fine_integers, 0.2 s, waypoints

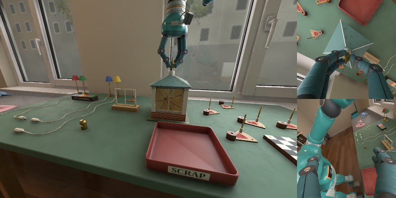R 380 -65 358, -10 93 -37, 90 -8 -43, 126, tips 0 -75 146, 12 74 147, -12 74 147. L 608 -26 207, 1 0 -100, -39 92 0, 6, tips 0 15 145, 12 -8 146, -12 -8 147. Base. Head 7 17. Camera 188 11 196, 95 11 -30, 12 -99 0
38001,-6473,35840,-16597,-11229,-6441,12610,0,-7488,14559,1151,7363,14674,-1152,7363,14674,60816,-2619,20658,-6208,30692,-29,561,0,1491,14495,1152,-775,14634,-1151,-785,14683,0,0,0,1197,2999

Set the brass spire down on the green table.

37998,-6479,35846,-16597,-11229,-6442,12610,0,-7487,14559,1152,7360,14675,-1151,7360,14675,60820,-2610,20664,-6189,30699,-12,0,0,488,14122,1152,36,14247,-1151,43,14361,14,-23,-1,1223,3006
